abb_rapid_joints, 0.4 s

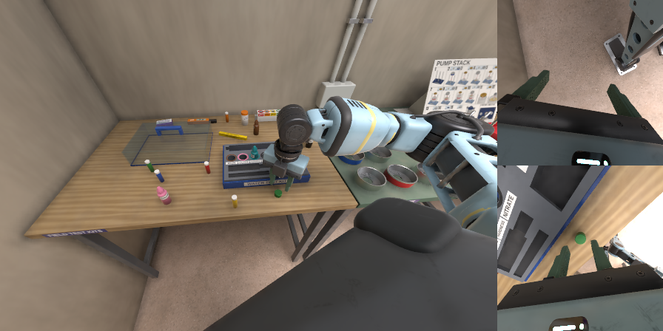R joints 107 61 -80 121 85 -92 -60, 436 -279 861, -1 1 -100, -87 -49 0, 41. L joints -16 8 -5 66 -55 0 -157, 1 290 350, 33 -2 -94, -63 -75 -21, 110. Torso joints 367. Base. Camera 200 -39 1270, 62 -33 -71, -48 -88 0
T_ROB_R: MoveAbsJ [106.9,61.1,-79.8,121.0,84.6,-91.9,-60.2], vmax, fine, tool0;
T_ROB_R: g_MoveTo 40.6;
T_ROB_L: MoveAbsJ [-15.7,8.2,-5.2,65.7,-55.1,-0.1,-156.7], vmax, fine, tool0;
T_ROB_L: g_MoveTo 110.0;
Set_torso [366.6];
Set_base [0.0,0.0,0.0];

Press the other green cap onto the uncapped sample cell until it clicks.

T_ROB_R: MoveAbsJ [104.4,61.2,-80.9,120.7,81.8,-89.4,-60.6], vmax, fine, tool0;
T_ROB_L: MoveAbsJ [-15.7,8.1,-5.1,65.6,-55.1,-0.1,-156.8], vmax, fine, tool0;
